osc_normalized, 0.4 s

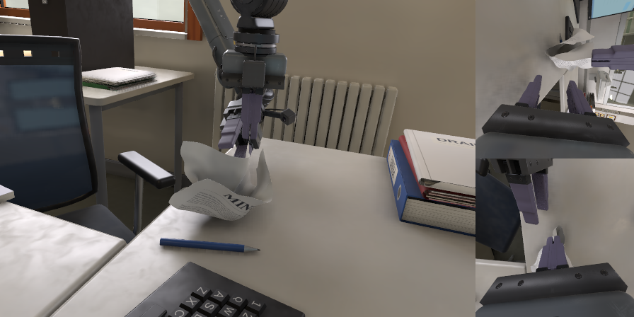R 530 8 123, 2 1 -100, 99 13 2, 1. L 494 61 53, -5 -93 -36, -32 -33 89, 51. Base. Camera 599 -557 291, -14 92 -36, 98 18 7

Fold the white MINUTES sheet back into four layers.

[0.000, 0.000, 0.000, 0.000, 0.000, 0.000, 1.00, 0.096, 0.033, -0.003, 0.054, -0.534, -0.172, -0.08, 0.000, 0.000, 0.000]
